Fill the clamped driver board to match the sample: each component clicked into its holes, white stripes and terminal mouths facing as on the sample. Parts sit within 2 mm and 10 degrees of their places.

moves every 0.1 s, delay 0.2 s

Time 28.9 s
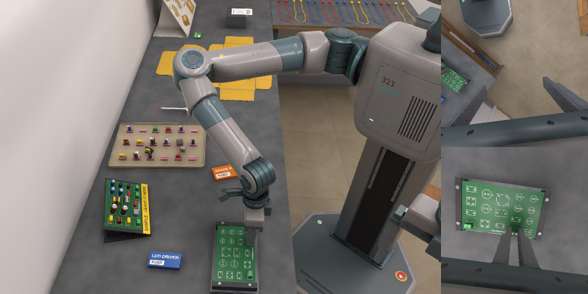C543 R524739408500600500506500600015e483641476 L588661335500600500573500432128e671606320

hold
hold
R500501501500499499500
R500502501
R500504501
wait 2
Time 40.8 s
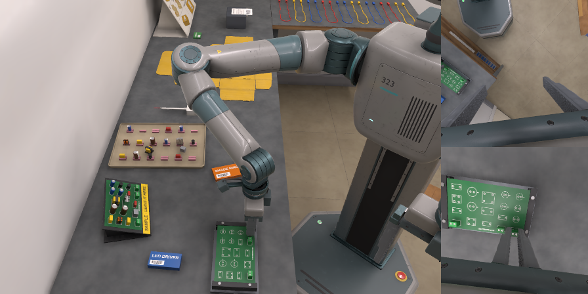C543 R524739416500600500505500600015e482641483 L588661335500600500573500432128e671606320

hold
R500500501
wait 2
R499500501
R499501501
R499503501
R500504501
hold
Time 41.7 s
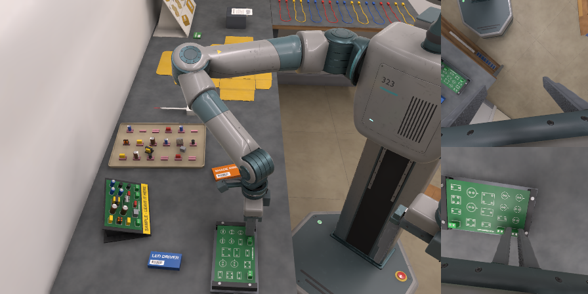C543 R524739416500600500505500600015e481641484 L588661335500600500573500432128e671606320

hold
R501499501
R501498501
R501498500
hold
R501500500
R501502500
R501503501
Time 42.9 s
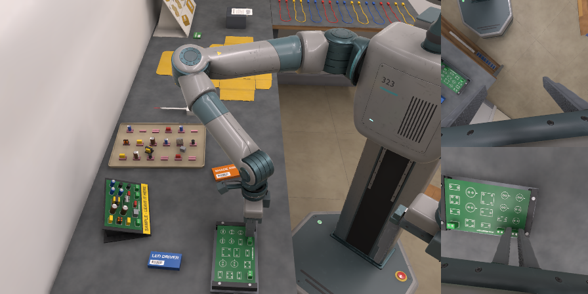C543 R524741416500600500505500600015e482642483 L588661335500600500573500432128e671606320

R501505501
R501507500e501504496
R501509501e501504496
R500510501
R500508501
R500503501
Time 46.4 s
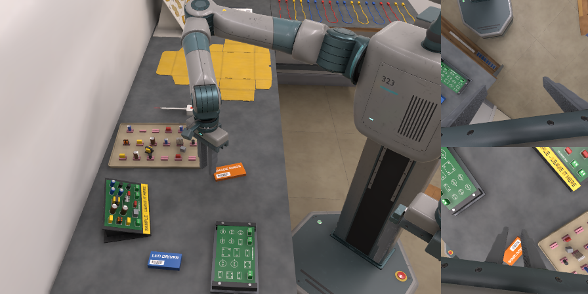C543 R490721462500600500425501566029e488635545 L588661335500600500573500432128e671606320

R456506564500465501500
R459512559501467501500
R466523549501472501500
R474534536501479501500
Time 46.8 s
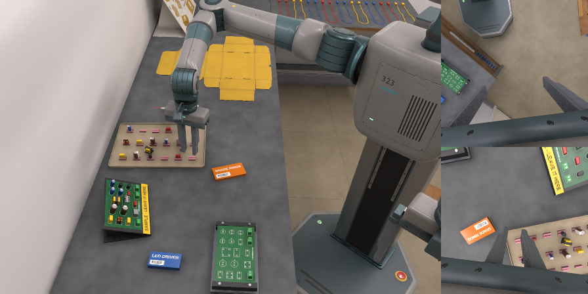C543 R475722483501600499405501530029e498640565 L588661335500600500573500432128e671606320

R484539523501486501500
R492536512
R498526505500497501500
hold
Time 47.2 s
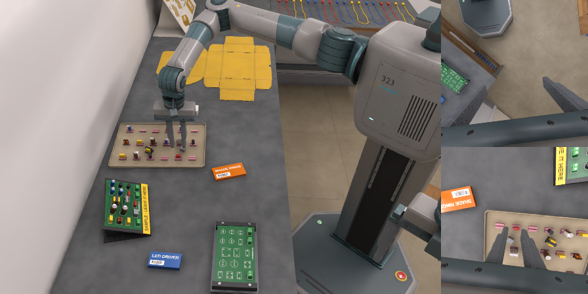C543 R465732497501600500400501503029e503642570 L588661335500600500573500432128e671606320

R501505500
hold
hold
hold
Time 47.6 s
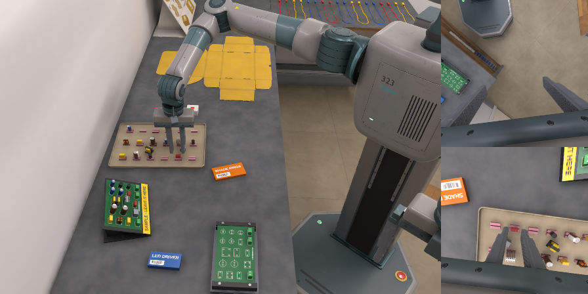C543 R464738498500600500400500501029e502643570 L588661335500600500573500432128e671606320

hold
hold
R502498500
R502498499
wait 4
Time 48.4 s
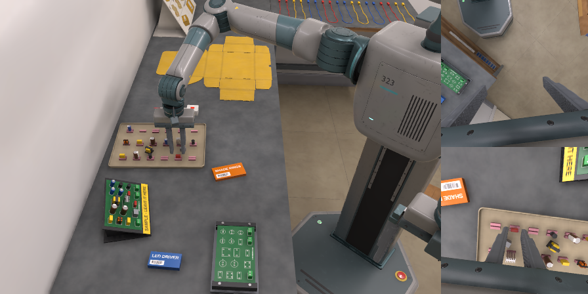C543 R464739498500600500400500501029e502643570 L588661335500600500573500432128e671606320

R501505501500499500500
R501512501500498500500
R502516501
R502515500
R502509500
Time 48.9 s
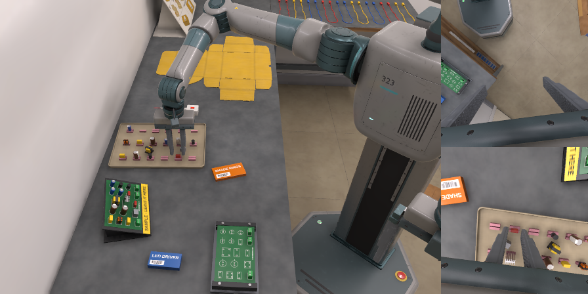C543 R464740498500600500400500500029e502643569 L588661335500600500573500432128e671606320

R501504500500500500471
hold
hold
R501499500
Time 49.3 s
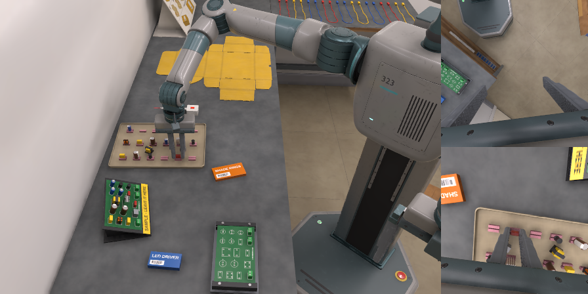C543 R464744498500600500400500499022e501643568 L588661335500600500573500432128e671606320

R501497500
R501489500
R501478500
R502462499500499500500
R505451496500498500500
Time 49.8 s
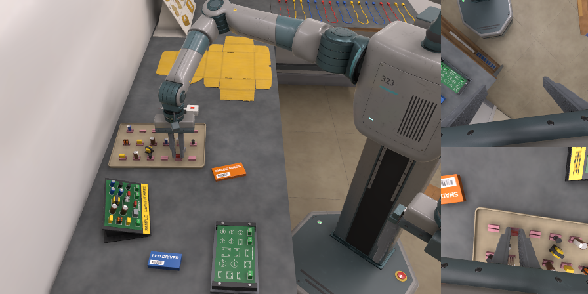C543 R464743498500600500400500499017e501643568 L588661335500600500573500432128e671606320

R512446482500491500500
R521450467501484500500
R530464450501476500500e479488471 Le499501500
R536480439501471500500e472484459
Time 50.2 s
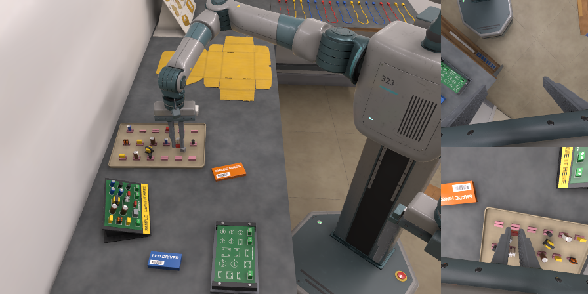C543 R465730497500600499400500496017e503642571 L588661335500600500573500432128e671606320

R540491434500468500500
R542495432500467499500
R543497432499467499500
R543497431499467499500e471484430
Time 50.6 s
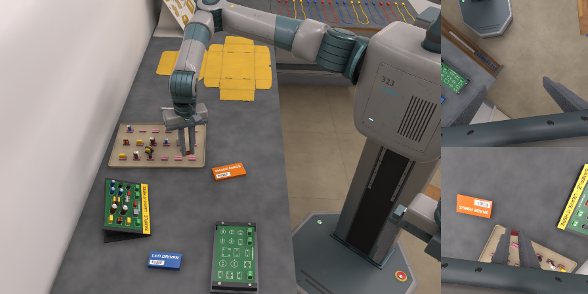C543 R477721476499600501407500463017e495638560 L588661335500600500573500432128e671606320

R543497431499467500500e474485427
R543498431499467500500e478484421
R543498431500467500500e482488419
R542497431499467499500e487491419
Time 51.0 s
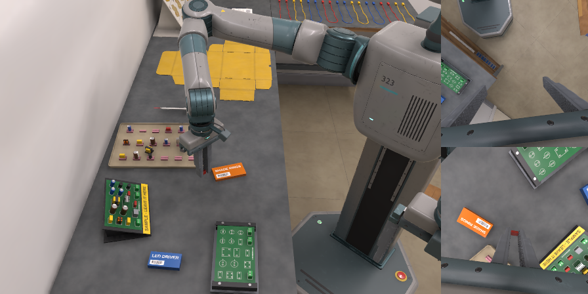C543 R490721453500600501428500431017e486633538 L588661335500600500573500431128e671605320

R542497431499467499500e492494418
R542498433499467499500e498495417
R540504437499469500500e502498421
R536511443499472500500
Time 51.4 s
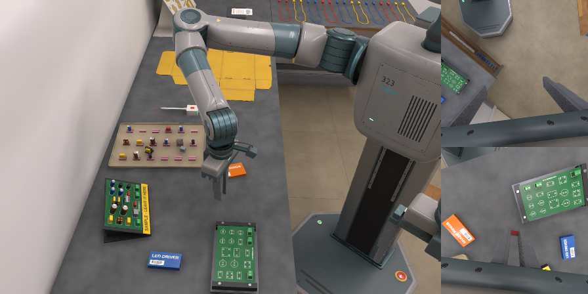C543 R504720430500600501458501409017e480629512 L588661335500600500573500432128e671605320

R528522455499478500500
R521532467499484500500
R512536481499490500500
R507536490
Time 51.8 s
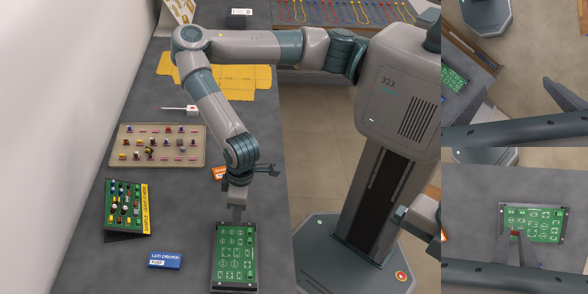C543 R515725412500600501488501401017e481630488 L588661335500600500573500432128e671606320

R503530496
R502524499
R500514501
R500507501
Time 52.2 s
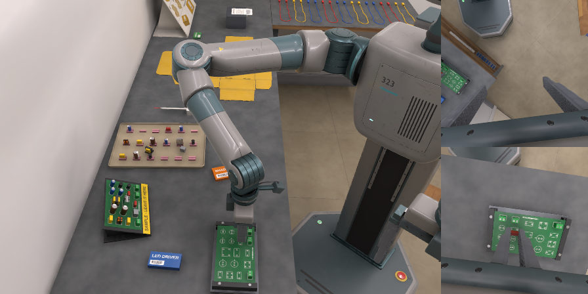C543 R517736408500600500494500400017e482637480 L588661335500600500573500432128e671606320

hold
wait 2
R501499501
hold
R501499502
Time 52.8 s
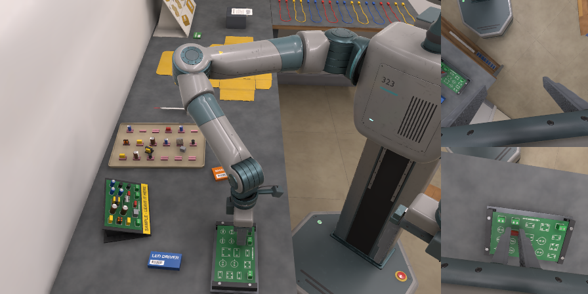C543 R517739408500600500494500400017e482639479 L588661335500600500573500432128e671606320

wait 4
R500499501500499500500
R499499501500498500500
R499500501
R499501501
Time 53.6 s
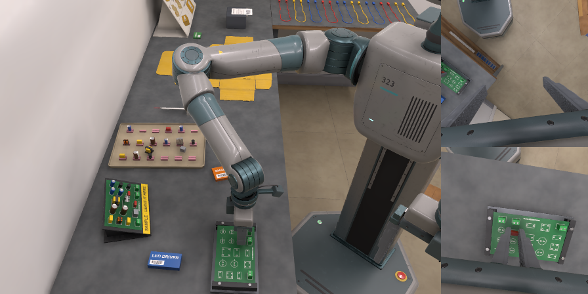C543 R517739408500600500494500400017e482639479 L588661335500600500573500432128e671606320

R500503501
R500504501
R501503501
hold
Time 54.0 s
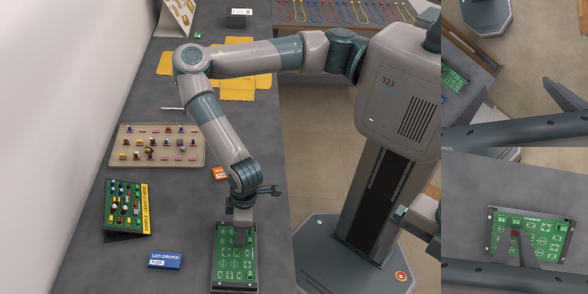C543 R517740408500600500496500400017e482640480 L588661335500600500573500432128e671606320

hold
hold
R501502501
R501505501
R500507501
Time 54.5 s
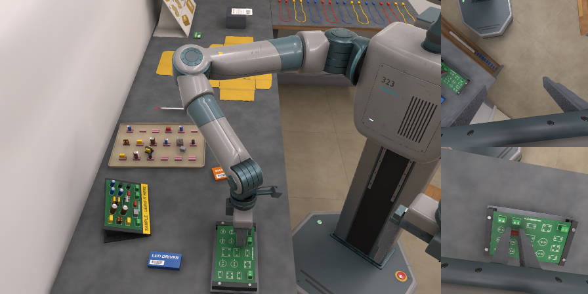C543 R517741409500600500496500400017e482640479 L588661335500600500573500432128e671606320

R500509501
hold
R500508501
R501503501e500499498
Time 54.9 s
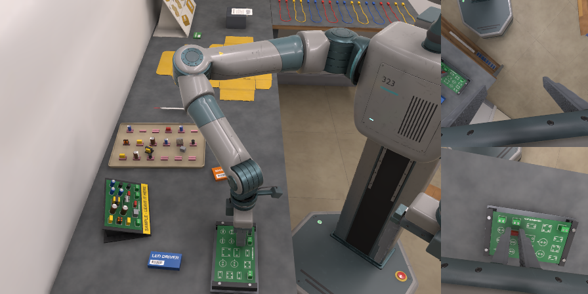C543 R517741408500600500496500400017e482641479 L589661335500600500573500432128e671606320

R501498501
R501497501
hold
hold
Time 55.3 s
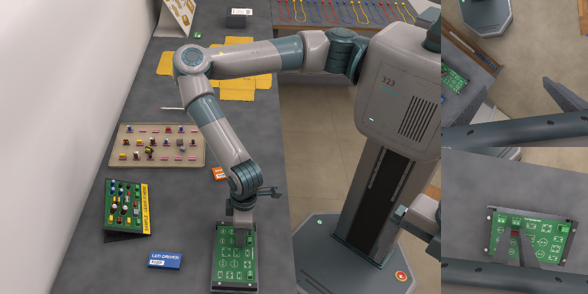C543 R517741408500600500496500400017e482640479 L588661335500600500573500432128e671606320

hold
hold
hold
R501497501500500500510
R501497501500500500506
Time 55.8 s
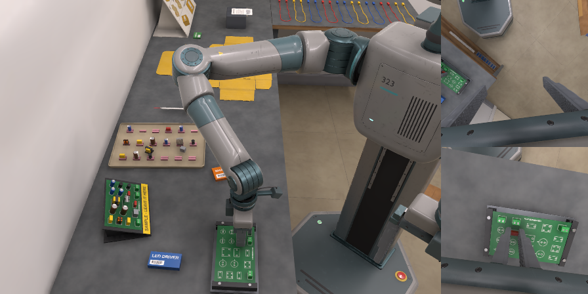C543 R517741408500600500496500400017e482640479 L588661335500600500573500432128e671606320

hold
hold
R500495501
R500487501
